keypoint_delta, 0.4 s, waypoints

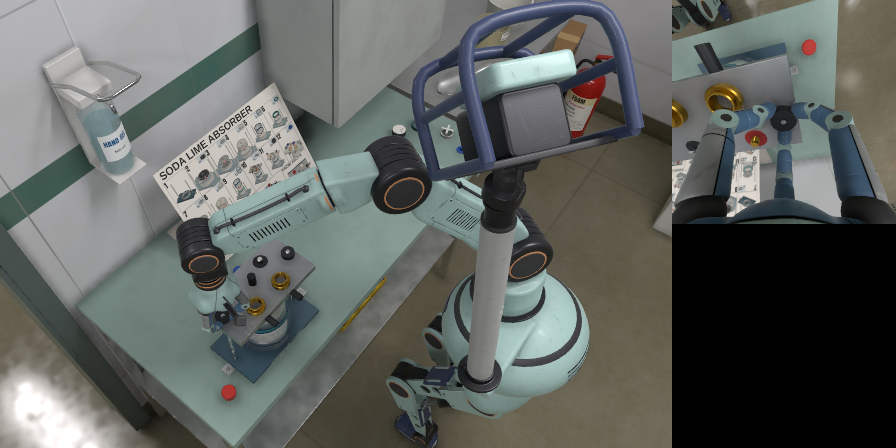R -226 1059 551, 0 100 0, -99 0 -16, 22, tips 0 -19 146, 15 9 146, -17 11 146. Base. Camera 1283, 0 80 60, 100 0 0

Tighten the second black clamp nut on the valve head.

R500500501494501462505500539t500534478i463479466m539475466 B500500500
